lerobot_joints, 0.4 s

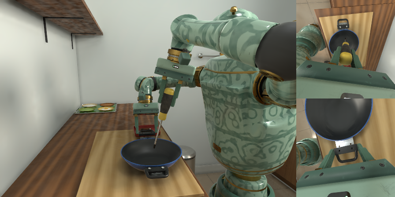R joints 89 45 -78 121 -119 85 -33, 450 -85 84, 5 42 -91, 99 -12 0, 71. L joints 125 43 -80 123 -115 116 109, 436 143 263, 23 -8 -97, 88 -40 25, 29. Torso joints 223. Base. Camera 621 698 384, -22 -96 -19, -97 22 -1
{"right_j1.pos": 88.8, "right_j2.pos": 44.9, "right_j3.pos": -78.3, "right_j4.pos": 121.5, "right_j5.pos": -119.2, "right_j6.pos": 85.2, "right_j7.pos": -33.1, "right_grip.pos": 65, "left_j1.pos": 125.0, "left_j2.pos": 43.4, "left_j3.pos": -80.3, "left_j4.pos": 123.0, "left_j5.pos": -114.8, "left_j6.pos": 116.4, "left_j7.pos": 109.0, "left_grip.pos": 27, "t1.pos": 222.6, "forward.pos": 0.0, "left.pos": 0.0, "turn_left.pos": 0.0}

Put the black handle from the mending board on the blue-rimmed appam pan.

{"right_j1.pos": 88.2, "right_j2.pos": 42.4, "right_j3.pos": -79.0, "right_j4.pos": 120.5, "right_j5.pos": -120.9, "right_j6.pos": 84.7, "right_j7.pos": -31.3, "right_grip.pos": 56, "left_j1.pos": 125.1, "left_j2.pos": 43.4, "left_j3.pos": -80.3, "left_j4.pos": 123.0, "left_j5.pos": -114.8, "left_j6.pos": 116.3, "left_j7.pos": 109.0, "left_grip.pos": 18, "t1.pos": 222.6, "forward.pos": 0.0, "left.pos": 0.0, "turn_left.pos": 0.0}
